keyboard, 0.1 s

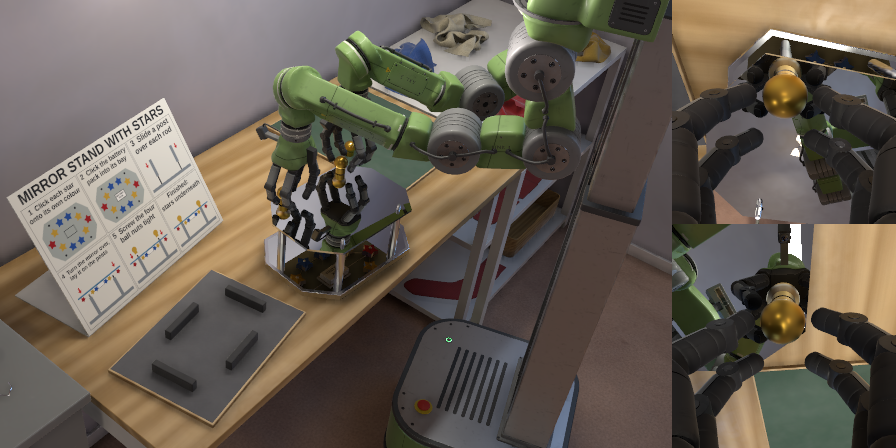R 107 1022 1465, 0 100 0, -75 0 67, 39, tips 18 -28 146, 18 27 146, -18 24 146, -18 -24 146. L -7 1022 1317, 0 100 -1, 56 1 83, 39, tips 18 28 146, 18 -27 147, -18 -24 146, -18 24 146. Base. Camera 1172, 5 64 77, 100 -8 0

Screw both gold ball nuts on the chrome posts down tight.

R> a3 w2 q11 x1 ring 0 -1 0 L> d1 w3 q10 x1
